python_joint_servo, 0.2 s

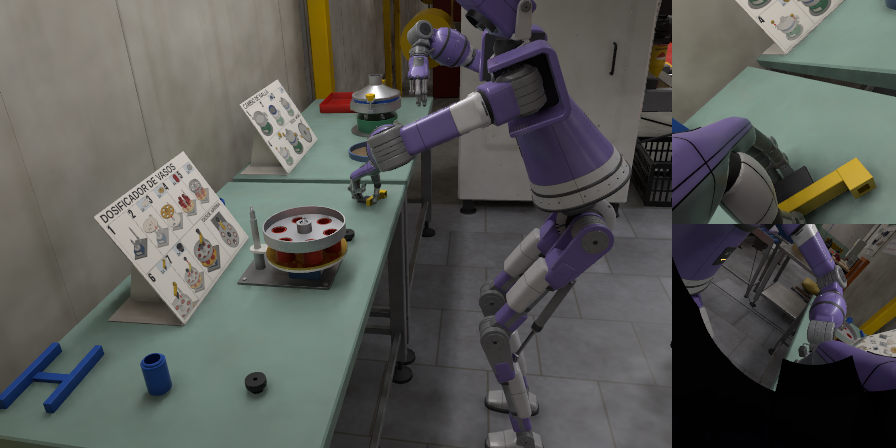R joints 27 73 22 115 118 -102 -57, 327 -331 264, 0 0 -100, 0 100 0, 40, tips 15 19 124, 24 74 126, 6 75 125, -10 40 66. L joints 95 17 -102 100 30 -67 82, 480 -68 22, 0 0 -100, -95 31 0, 35, tips 15 -21 124, 24 -70 125, 6 -71 125, -10 -40 64. Torso joints 441. Base. Camera 164 1513 713, 23 -87 -43, -97 -22 -8
right.servo_j([0.469, 1.271, 0.386, 1.999, 2.065, -1.774, -1.003])
right.gripper.move(0.040)
right.move_thumb(0.015, 0.019, 0.124)
right.move_index(0.024, 0.074, 0.126)
right.move_middle(0.006, 0.075, 0.125)
right.move_ring(-0.010, 0.040, 0.066)
left.servo_j([1.655, 0.294, -1.777, 1.746, 0.519, -1.174, 1.429])
left.gripper.move(0.035)
left.move_thumb(0.015, -0.021, 0.124)
left.move_index(0.024, -0.070, 0.125)
left.move_middle(0.006, -0.071, 0.125)
left.move_ring(-0.010, -0.040, 0.064)
torso.move(0.441)
base.move(0.000, 0.000, 0.000)

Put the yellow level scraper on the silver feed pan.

right.move_index(0.024, 0.073, 0.126)
left.servo_j([1.704, 0.315, -1.717, 1.805, 0.607, -1.236, 1.413])
left.gripper.move(0.020)
left.move_thumb(0.016, -0.033, 0.122)
left.move_index(0.023, -0.064, 0.124)
left.move_middle(0.006, -0.067, 0.124)
left.move_ring(-0.010, -0.040, 0.061)
